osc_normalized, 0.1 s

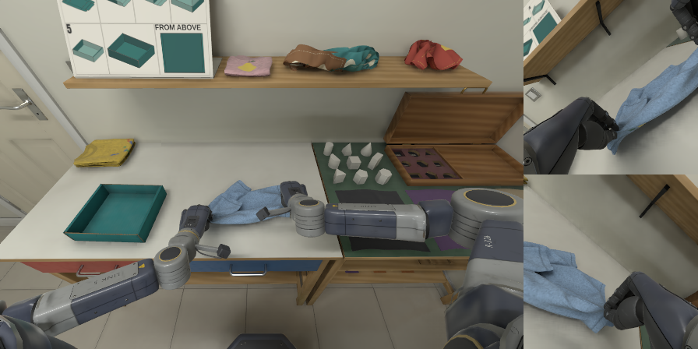R 526 -77 885, 27 2 -96, 96 8 28, 0, tips 12 38 124, 18 48 125, 3 48 126, -13 47 122, -27 49 109. L 472 175 858, 45 0 -89, -89 0 -45, 0, tips 14 -45 124, 22 -53 126, 3 -51 126, -12 -47 122, -28 -49 109. Base. Head 0 46. Camera 114 0 1445, 70 0 -72, 0 -100 0

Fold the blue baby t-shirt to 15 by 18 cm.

[-0.025, 0.007, -0.006, 0.000, 0.010, 0.007, 1.00, 0.000, 0.000, 0.000, 0.000, 0.000, 0.000, 0.000, 0.000, 0.000, 0.000, 0.000, 0.000, 0.000, 0.000, 0.000, -0.043, 0.002, -0.046, -0.001, 0.016, -0.001, 1.00, 0.000, 0.000, 0.000, 0.000, 0.000, 0.000, 0.000, 0.000, 0.000, 0.000, 0.000, 0.000, 0.000, 0.000, 0.000, 0.000, 0.000, 0.000, 0.000, 0.000]
